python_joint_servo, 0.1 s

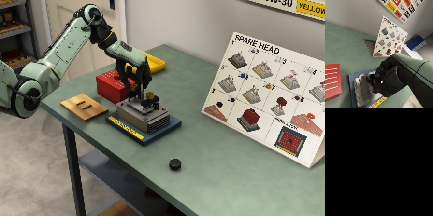R joints -12 31 81 -34 -95 61, 725 22 139, 0 0 -100, 54 -84 0, 16, tips 18 39 148, 31 73 149, 8 76 149, -13 51 67. Torso joints 752. Base. Camera -168 -759 785, 68 51 -53, 59 -80 0
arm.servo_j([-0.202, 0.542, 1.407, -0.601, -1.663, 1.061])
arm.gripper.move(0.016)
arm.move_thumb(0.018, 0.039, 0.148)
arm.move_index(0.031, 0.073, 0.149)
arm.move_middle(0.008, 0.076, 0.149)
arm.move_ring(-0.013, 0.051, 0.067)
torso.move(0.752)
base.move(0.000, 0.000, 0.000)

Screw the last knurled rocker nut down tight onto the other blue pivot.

arm.servo_j([-0.201, 0.543, 1.407, -0.603, -1.667, 1.066])
arm.move_thumb(0.018, 0.038, 0.148)
arm.move_index(0.031, 0.074, 0.149)
arm.move_middle(0.007, 0.077, 0.149)
arm.move_ring(-0.013, 0.050, 0.068)
